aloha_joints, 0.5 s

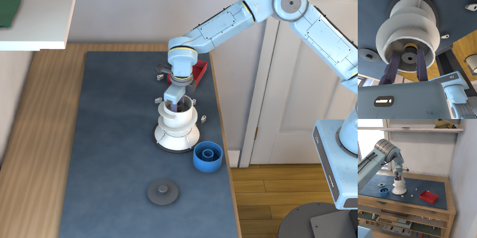R joints 32 50 42 81 -56 73 -154, 649 -85 151, 0 0 -100, -48 -88 0, 39. Torso joints 529. Base. Camera 731 1052 1158, -5 -72 -69, -100 4 4
[0.552, 0.879, 0.736, 1.422, -0.985, 1.278, -2.696, 0.54, 0.529, 0.000, 0.000, 0.000]

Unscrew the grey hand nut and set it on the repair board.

[0.511, 0.834, 0.641, 1.457, -0.881, 1.219, -2.295, 0.54, 0.529, 0.000, 0.000, 0.000]
